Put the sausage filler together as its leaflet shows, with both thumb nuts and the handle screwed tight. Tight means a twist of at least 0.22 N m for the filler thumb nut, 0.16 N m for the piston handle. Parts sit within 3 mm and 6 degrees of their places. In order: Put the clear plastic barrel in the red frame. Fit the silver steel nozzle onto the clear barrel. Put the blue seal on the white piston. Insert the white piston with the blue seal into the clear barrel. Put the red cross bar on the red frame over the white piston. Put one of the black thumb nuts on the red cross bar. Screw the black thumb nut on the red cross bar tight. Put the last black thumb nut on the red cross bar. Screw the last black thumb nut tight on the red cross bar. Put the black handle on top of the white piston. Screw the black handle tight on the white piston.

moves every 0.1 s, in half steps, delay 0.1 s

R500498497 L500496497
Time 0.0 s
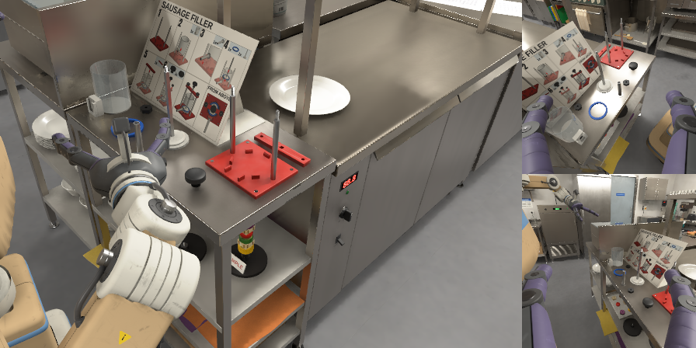C538 R449598397462507592592503538126t500426646i500574647e452615289 L363599527586550490484508402126t500575646i500426647e286558479

B503497501
B511489504
B521480509
B530471513
B537464515
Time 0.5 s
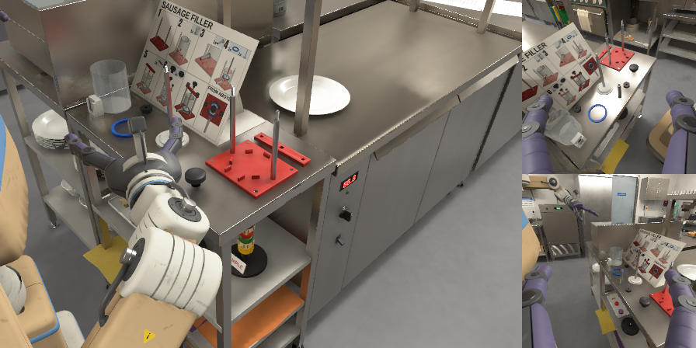C538 R456598397460507591592503540126t500426646i500574647e459615288 L368599525587549492486508401126t500575646i500426647e291558476

L507498498 B542459517
B543459518
B542460517
B536465515
B529471512
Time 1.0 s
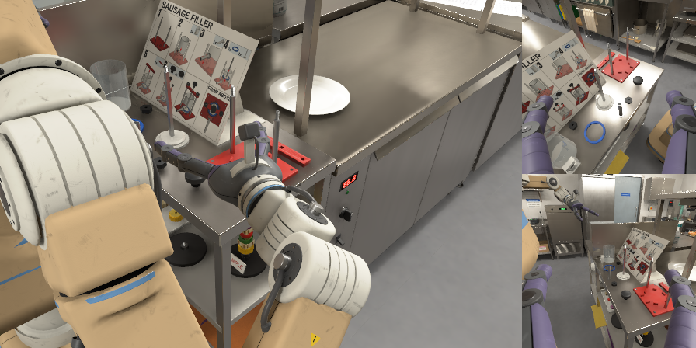C538 R489598396454507588589504546126t500426646i500574647e500615289 L393599519587550498493508401126t500575646i500426647e318558463

B520481508
B510491504
hold
hold
hold
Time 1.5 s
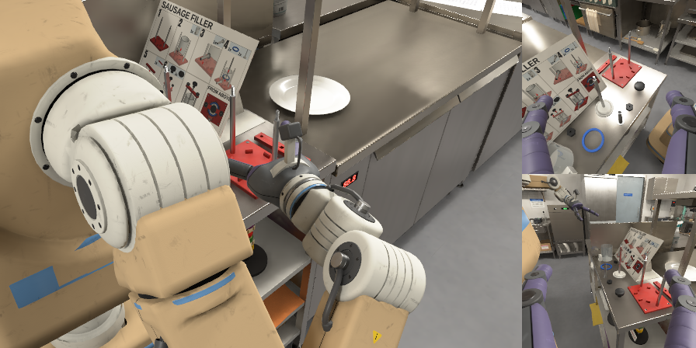C538 R495598396452507588588503547126t500426646i500574647e508615289 L396599517587550499494508400126t500575646i500426647e324558460

hold
hold
hold
hold
hold
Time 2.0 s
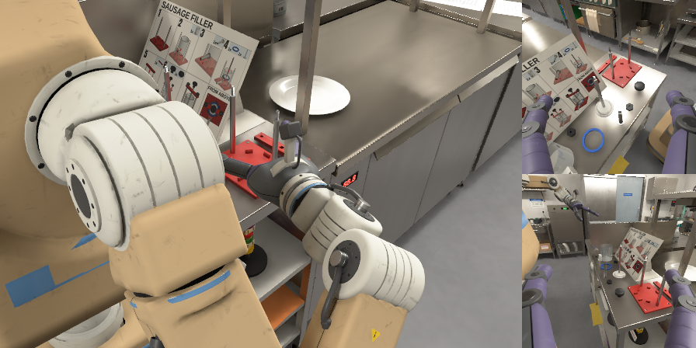C538 R496598396453507588588503547126t500426646i500574647e508615289 L397599517587550499494508400126t500575646i500426647e324558461

R498500496 L498500496
R501512496e508504491 L501510496e498506499
R501528496e513514485 L501524496e498518499
R501542496e513526485 L501538496e498532499
R500550497e509532487 L500550497e500538500
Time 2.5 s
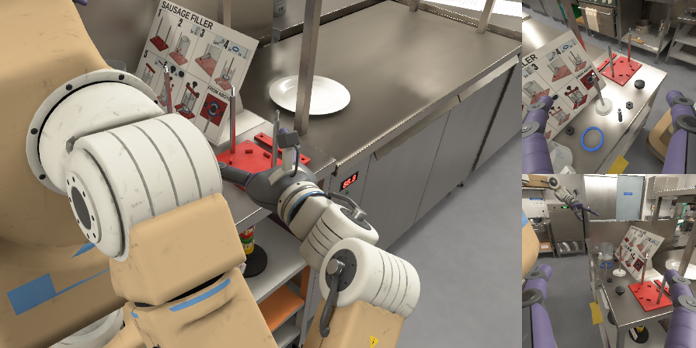C538 R495603396452507588588503547126t500426646i500574647e510616287 L397603517587550499494508400126t500575646i500426647e324560461

R500550497e506534490 L500550497e500538500
R500548497e505536491 L500548497e500540500
R500540497e507534492 L500538497e498538499
R500538497e508532494 L500536497e498538499
R501538496e508532494 L501538496e498538499
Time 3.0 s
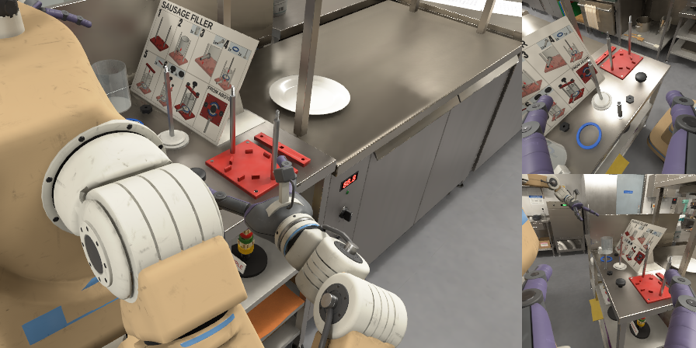C538 R495616396453507588588503547126t500426646i500574647e512625284 L397616518587550499494508400126t500575646i500426647e324570461

R501540496e508532494 L501538496e500536500
R500534497e511530494 L500532497e500534500
R500520497e514522493 L500518497e500526497
Re510508495
hold
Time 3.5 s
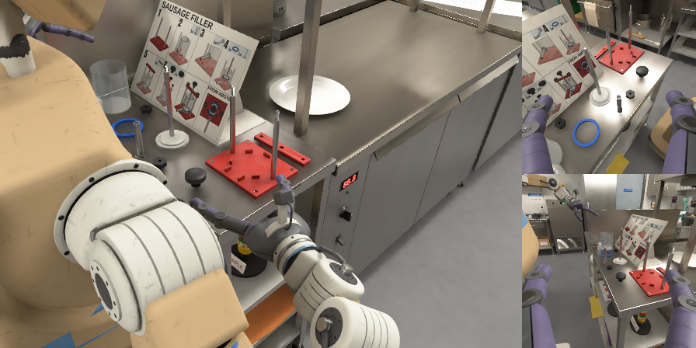C538 R495625396453507588588503547126t500426646i500574647e514633283 L397625518587550499494508400126t500575646i500426647e324579460

hold
hold
hold
L506512508510506506500t500495500i500505500
L513530522524514515500
L519550543540522527500t500495500i500505500
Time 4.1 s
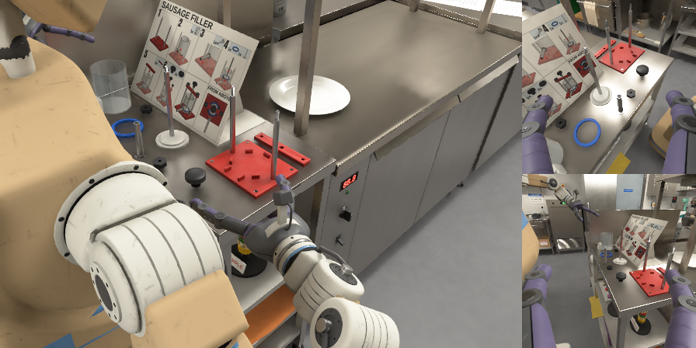C538 R495624396453507588588503547126t500426646i500574647e515633283 L398627519585552499491513401126t500572646i500429647e326578464

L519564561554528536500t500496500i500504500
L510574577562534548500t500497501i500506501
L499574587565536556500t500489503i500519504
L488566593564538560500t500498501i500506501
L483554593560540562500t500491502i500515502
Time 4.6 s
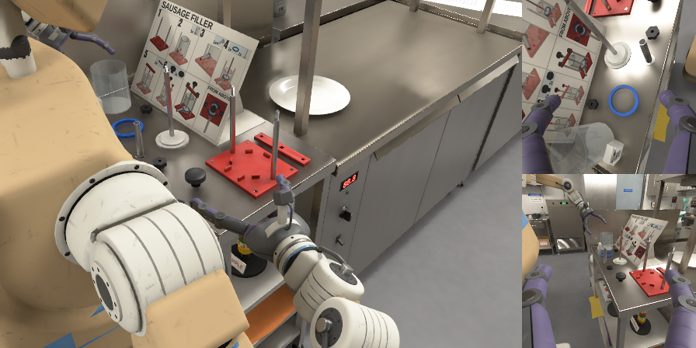C538 R495624396453507588588503547126t500426646i500574647e515633283 L399645536564577508456545422110t500565647i500438648e336575478

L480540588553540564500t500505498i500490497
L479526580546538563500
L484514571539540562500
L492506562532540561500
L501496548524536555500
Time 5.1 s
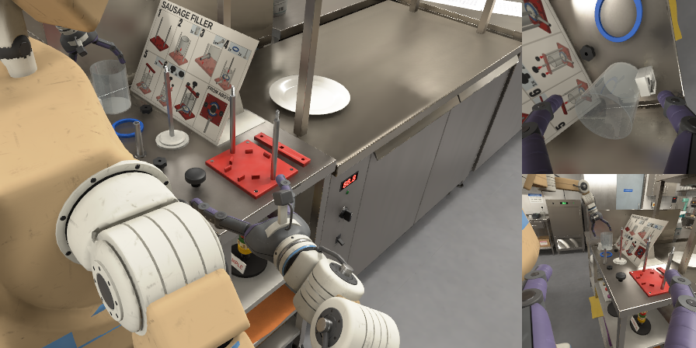C538 R495624396453507588588503547126t500426646i500574647e515633282 L394656560523592531411533469113t500566647i500436647e351583492

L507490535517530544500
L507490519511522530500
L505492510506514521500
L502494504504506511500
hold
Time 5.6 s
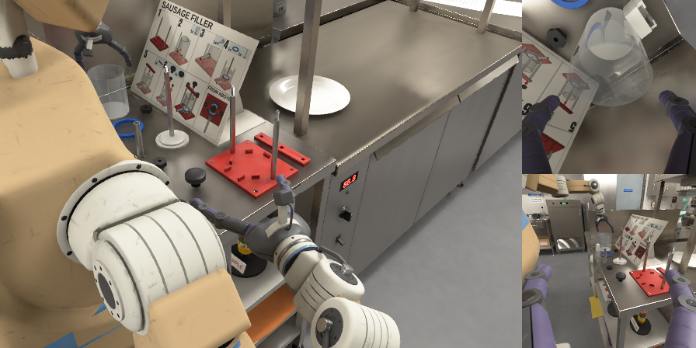C538 R495624396453507588588503547126t500426646i500574647e515633282 L394656569500592540400502496115t500566646i500434646e364588498

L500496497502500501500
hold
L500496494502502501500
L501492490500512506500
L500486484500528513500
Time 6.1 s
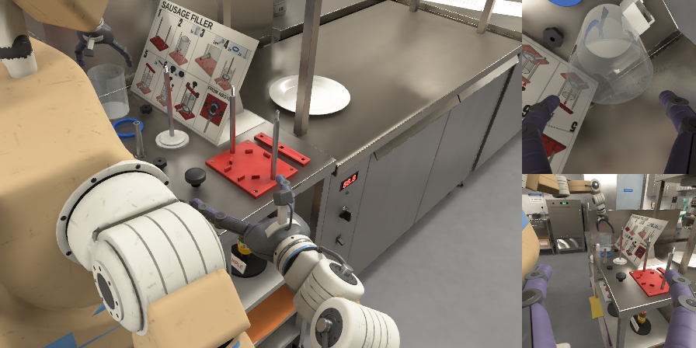C538 R495624396453507588588503547126t500426646i500574647e515633282 L395656570499591541400500498115t500566646i500434646e364589499

L501482480499548520500
L503482479499566528500
L503484479498578536500
L501486480499584538500
L500488484499584538500
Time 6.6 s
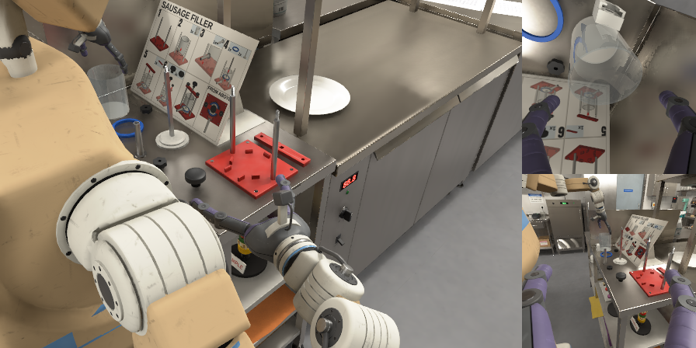C538 R495624396453507588588503547126t500426646i500574647e515633282 L395652565499591541413479545115t500566646i500434646e361587498

L500490484499588538500
L500492487500590540500
L498494490499586538500
L499494492499586538500
L499496492500586540500
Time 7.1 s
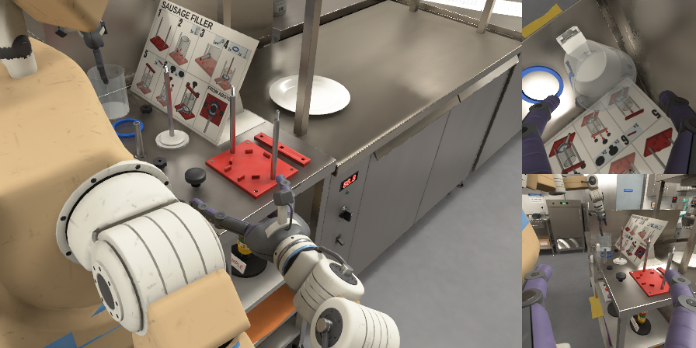C538 R495624396453507588588503547126t500426646i500574647e515633282 L395651562499591541483460590115t500566646i500434646e359586497

L498498493500588540500
L497498495499588538500
L497500495499586538500
L497502495500586540500
L498506496500582537500
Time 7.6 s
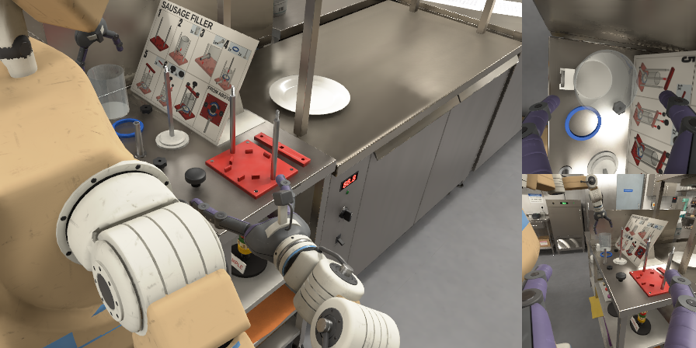C538 R495624396453507588588503547126t500426646i500574647e515633282 L395651562499591540567470568115t500566646i500434646e359585496

L497508497500578534500
L497508497499566528500e499494502
L497508497499552523500
L498506499500536516500
L498506499502522510500
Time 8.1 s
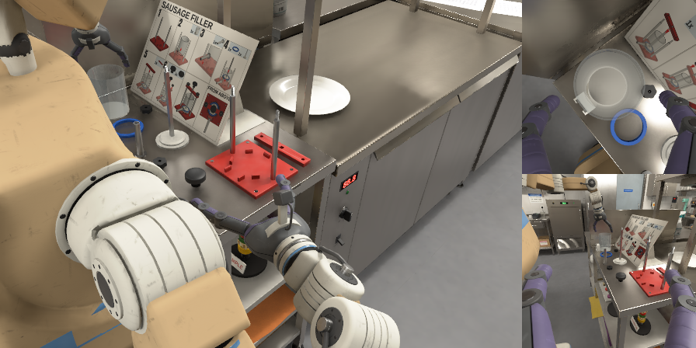C538 R495624396453507588588503547126t500426646i500574647e514632282 L394654562499591540599496512115t500566646i500434646e358585496

L500502497502512504500
L500498497
hold
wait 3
L500494494
L500492494
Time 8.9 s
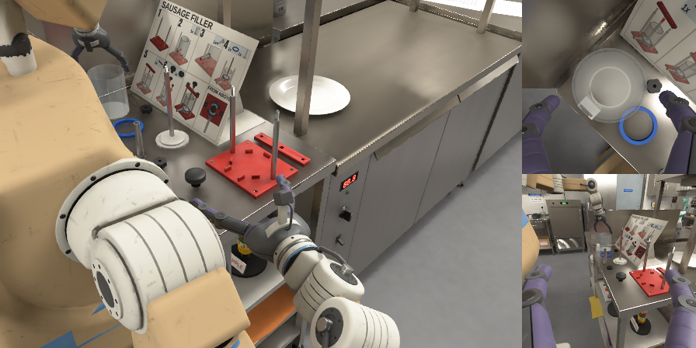C538 R495624396453507588588503547126t500426646i500574647e514632282 L394655562499591541600500501115t500566646i500434646e358585496

hold
hold
L500510503
L499524510
L500530513500498500500
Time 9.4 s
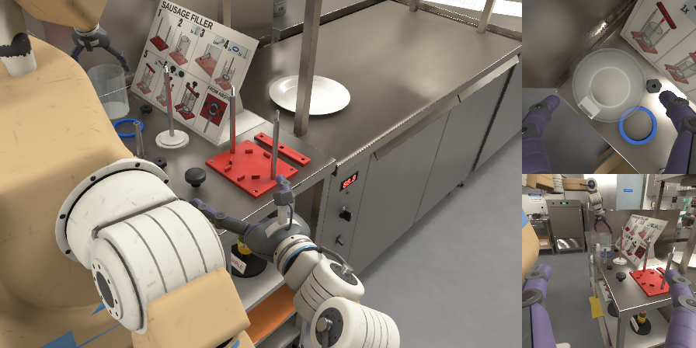C538 R495624396453507588588503547126t500426646i500574647e514632282 L394656562499591541600500501115t500566646i500434646e358585496

L500530513
L499526510
L499520507
L497510503
hold
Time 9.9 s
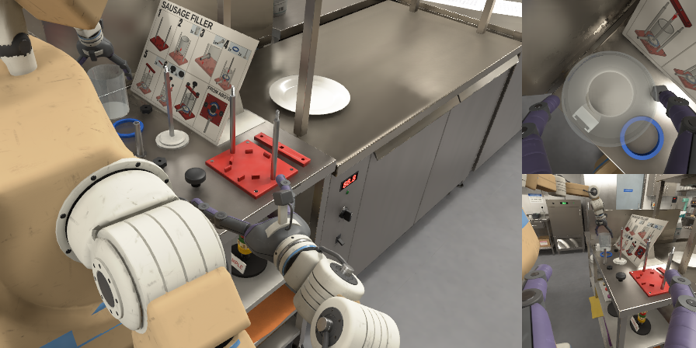C538 R495624396453507588588503547126t500426646i500574647e514632282 L394664566499591540600500502115t500566646i500434646e361588497

hold
hold
Lt500487500i500512500
hold
Li500512500
Lt500501500i500501500
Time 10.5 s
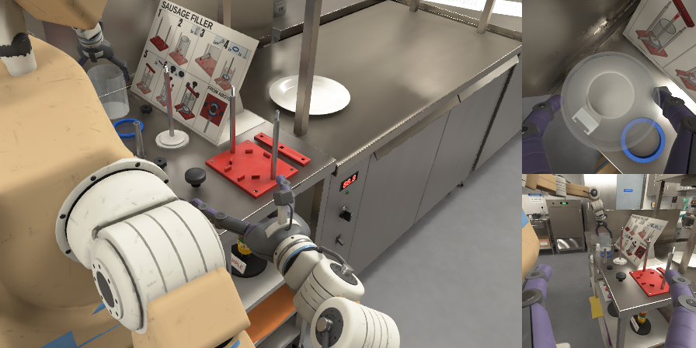C538 R495624396453507588588503547126t500426646i500574647e514632282 L394665566499591541600500502098t500557646i500443647e361588497

Lt500496501i500515501
Lt500484501i500532499
Lt500474500i500542495
Li500539496
L501486496t500468497i500543492
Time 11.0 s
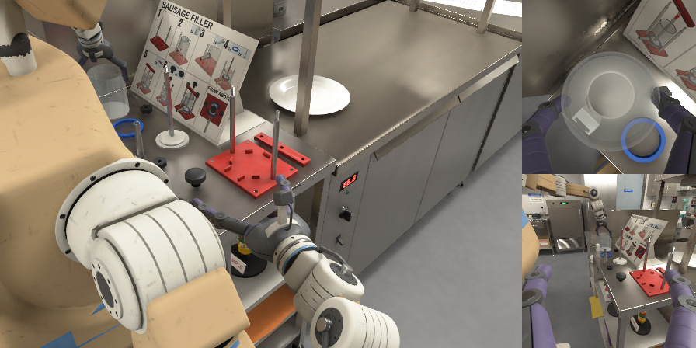C538 R495624396453507588588503547126t500426646i500574647e514632282 L394665566499591541600500502092t500557647i500447647e361588497

L504466493
L515446479
L533432452t500471498i500544492
L538436443
L530450452
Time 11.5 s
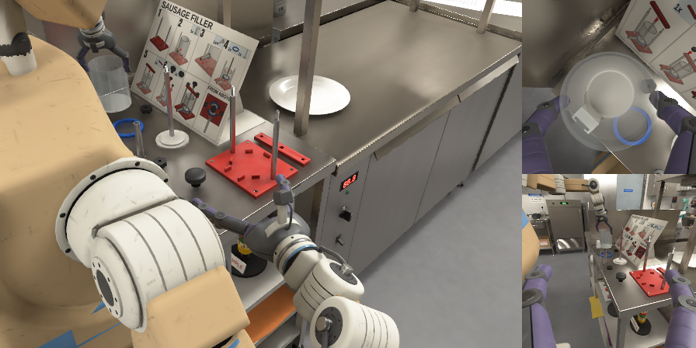C538 R495624396453507588588503547126t500426646i500574647e514632282 L399654560499591541600500502092t500555646i500446647e360586497

Re502504504 L526466464e509478505
Re502506504 L523470467e509464505
R500498497e503504503 L522468466e509460502
Re506498500 L523468461e511458502
L530462452e517448502
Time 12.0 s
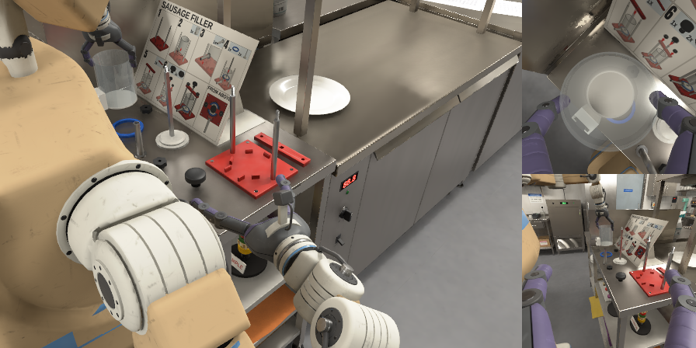C538 R495624396453507588588503547126t500426646i500574647e514633282 L405646551499591541600500502092t500555646i500446647e361579497

L538456440e521434500
L543452434e531426498
L552448421e544420495
L560446409e555416492
L565448403e567420489
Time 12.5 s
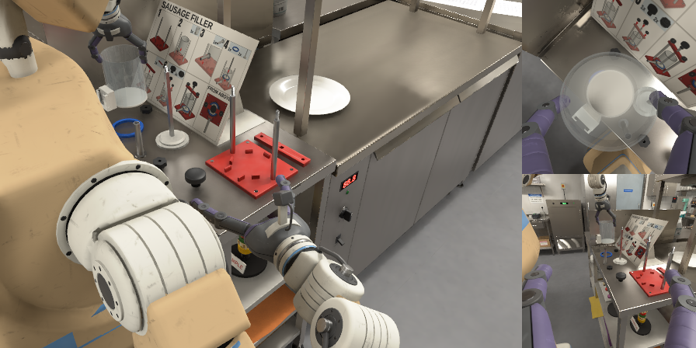C538 R495624396453507588588503547126t500426646i500574647e515633282 L417635534499591542600500503092t500555646i500446647e367562497

L572452401e584414480
L579460402e596416472
L584466406e602430467
L590474411e608446464
L597484418e615450449
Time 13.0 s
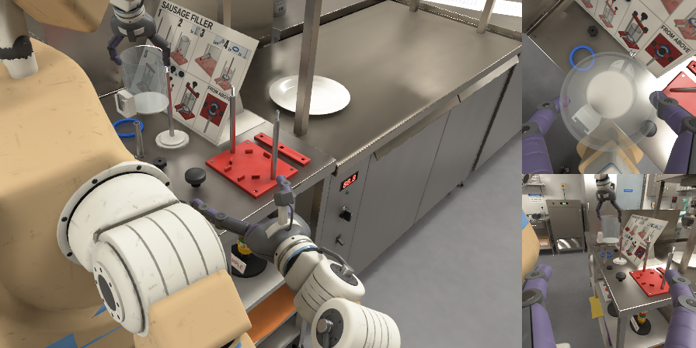C538 R496624396453507588588503547126t500426646i500574647e515633282 L437624509498591542600500503092t500555646i500446647e389541491

L608498427e622466447
L613510436e620494453
L617526450e619520460
L615540467e614536463
L610550486e603556472
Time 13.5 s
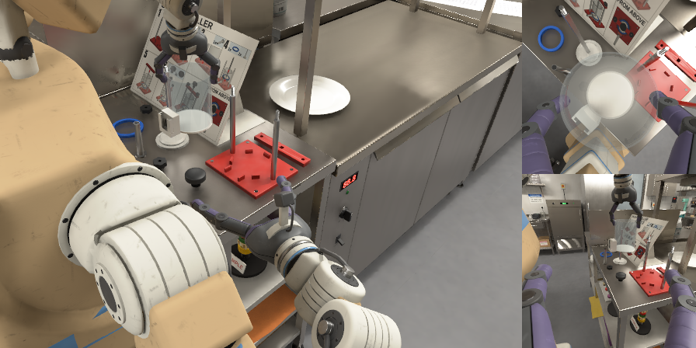C538 R496625396453507588588503547126t500426646i500574647e515633282 L466628494497591542600501503092t500555646i500446647e420535478

L603560499
L596570511
L588574520
L573570526e563590483
L557560526e547584485
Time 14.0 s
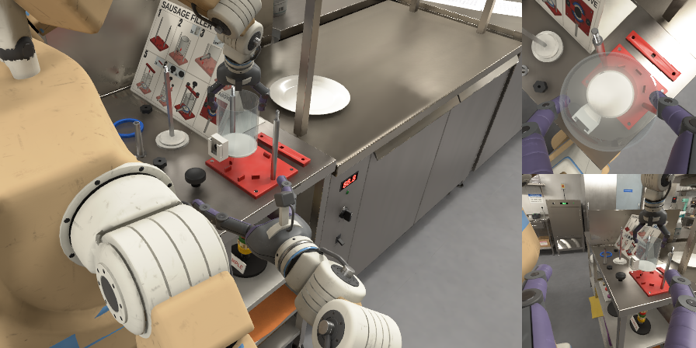C538 R496625396453507588588503547126t500426646i500574647e515633282 L492645497497591541600502503092t500555646i500446647e445553470

L537542519e530564489
L519524511
L507510504
L500502500
hold
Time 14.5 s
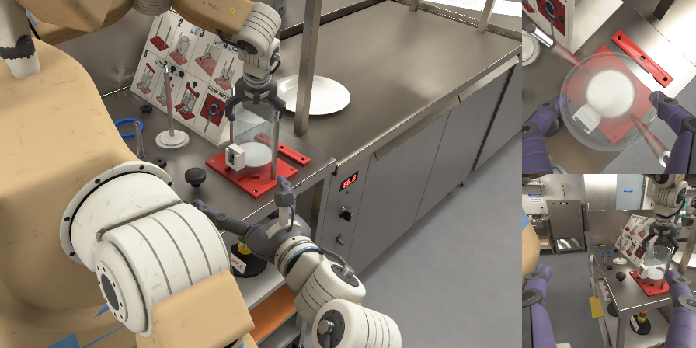C538 R496625396453507588588503547126t500426646i500574647e515632282 L500654500498591541600501503092t500555646i500446647e452567467

hold
hold
hold
L494496500
L493498502
L493498502
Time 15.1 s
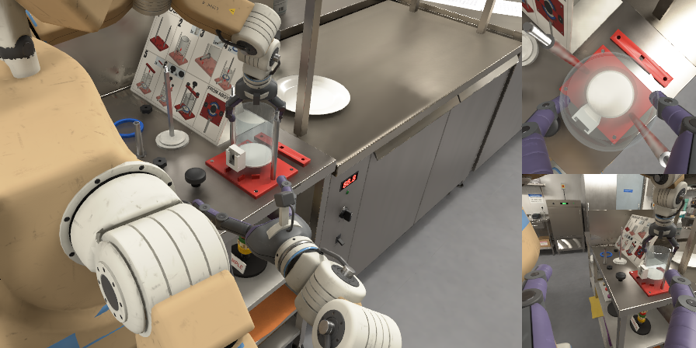C538 R496625396453507588588503547126t500426646i500574647e515632282 L500654500499591541600500503092t500555646i500446647e452567468

hold
hold
L494508500497498500500
L495518503496498502500
L495522503
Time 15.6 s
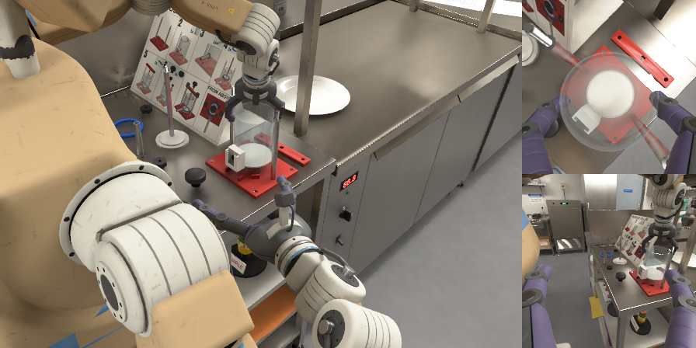C538 R496624396453507588588503547126t500426646i500574647e515632282 L500655501498592540600500503092t500555646i500446647e452567468

L494520500e502528504
L494518500
L494516500
L496506499
L496500499
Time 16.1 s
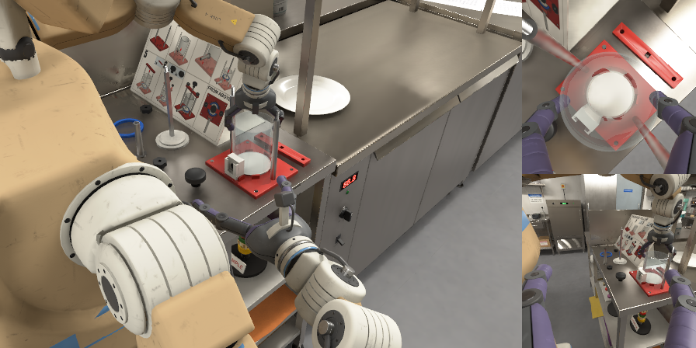C538 R496625396453507588588503547126t500426646i500574647e515633282 L500662501498592539600501503092t500555646i500446647e453573469

hold
hold
L496500499497500500500t500478500i500534497
Lt500493501i500512501
Lt500501500i500499500
L496496499501500498500t500503500i500497500
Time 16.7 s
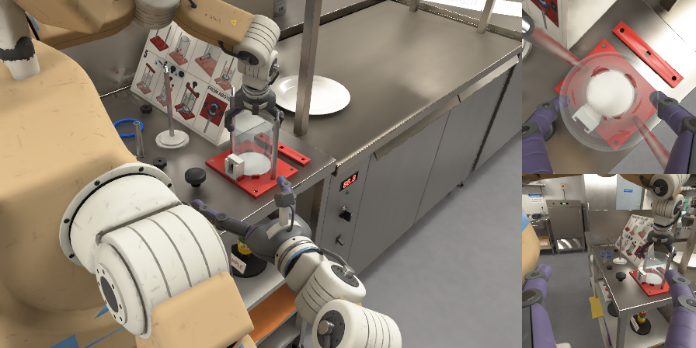C538 R496625396453507588588503547126t500426646i500574647e515633282 L500662501498592538600501504093t500556646i500446647e452573469

L496484499t500505500i500495500
L494470500t500510500i500489500
L494458500t500508500i500491500
L494454500t500504500i500495500
L497462500
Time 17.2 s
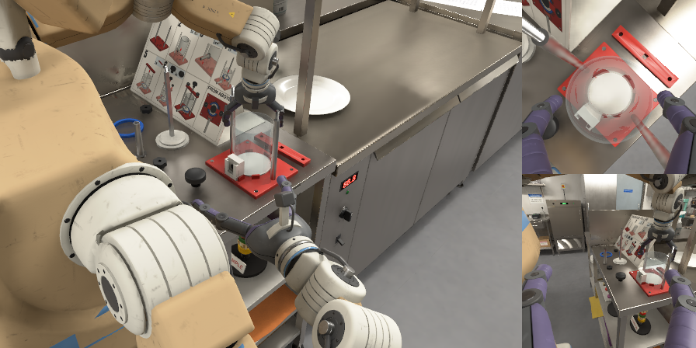C538 R496625396453507588588503547126t500426646i500574647e515633282 L499657501499592539600500504114t500566646i500435647e451570470

L497474500
L496486499
hold
hold
hold
L476494500498496496500t500488500i500511500
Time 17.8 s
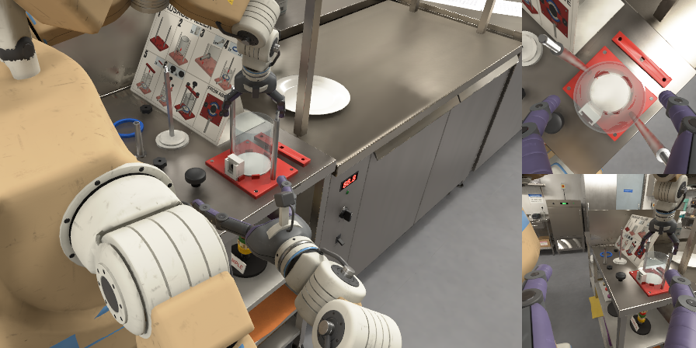C538 R496625396453507588588503547126t500426646i500574647e515633282 L500651501498592539600500504115t500566646i500435647e451566469

L453488502496494489500
L424484506491488479500t500490500i500511500
L403486506486484470500t500495500i500511500
L390490511479480460500t500496500i500511500
L385498517471476460500t500496500i500511500
